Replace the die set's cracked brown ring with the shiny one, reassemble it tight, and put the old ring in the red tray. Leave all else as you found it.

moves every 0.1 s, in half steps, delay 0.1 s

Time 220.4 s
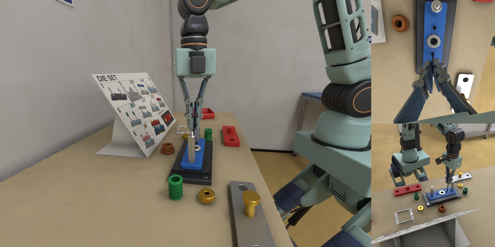C518 R505534360500600499597500526004e587439377

R500500500500384500500
R500500500500382500500
R500500500500384500500e496504520
R500500500500384500500
R500500500500384500500
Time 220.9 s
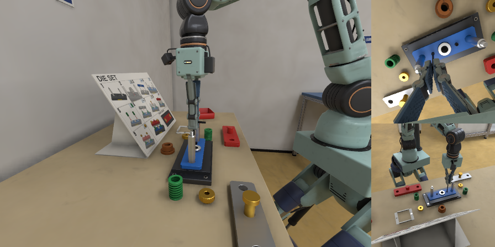C518 R505534360501600500531500595004e586440381

R500500500500384500500
R500500500500382502500
R500500500500384502500
R500500500500384500500e494506525
R500500500502384500500
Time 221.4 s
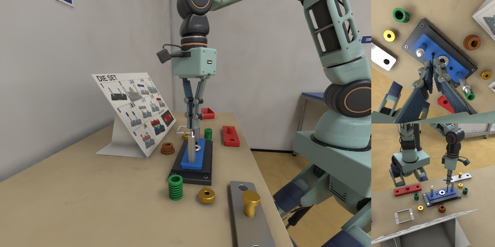C518 R505534360500600500422500563004e586441386

R500500500500384500500
R500500498500384500500
R500500500500384500500
R500500502500384500500e490512535
R500500502500384502500
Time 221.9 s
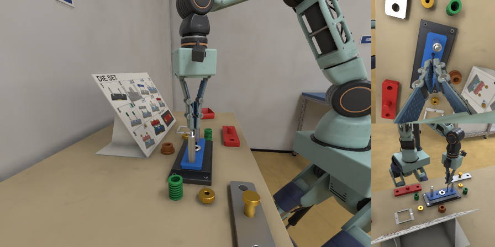C518 R505534360500600500409500459004e584443392

R500502500500384502500
R500500498500392500500
R500500500500432500500
R500504502500476500500
R500508498
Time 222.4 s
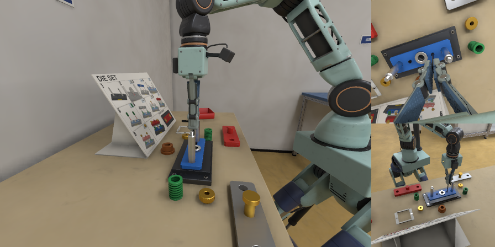C518 R505534360500600500480500402004e581446401

R500512498
R500508500
hold
hold
R500504500500548500500
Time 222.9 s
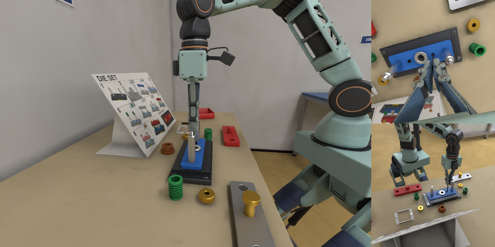C518 R505536360499600500482500402004e581446401

R500504500500598500500
R500504498500616498500
R500504500500616498500e506492473
R500504500500618500500
R500504500500620500500
